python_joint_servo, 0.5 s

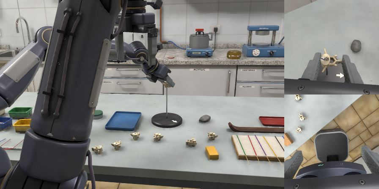R joints -39 29 -5 64 -14 99 34, 444 -34 364, 0 0 -100, 0 -100 0, 110. L joints -1 59 21 51 121 -36 28, 797 122 185, 73 -7 -68, -11 -99 -1, 39. Torso joints 525. Camera -86 -553 506, 69 65 -32, 68 -74 -3
right.servo_j([-0.687, 0.501, -0.088, 1.115, -0.248, 1.727, 0.592])
right.gripper.move(0.110)
left.servo_j([-0.018, 1.026, 0.370, 0.891, 2.104, -0.629, 0.491])
left.gripper.move(0.039)
torso.move(0.525)

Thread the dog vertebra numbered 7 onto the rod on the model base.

left.servo_j([0.000, 1.118, 0.267, 0.962, 1.998, -0.456, 0.651])
left.gripper.move(0.029)
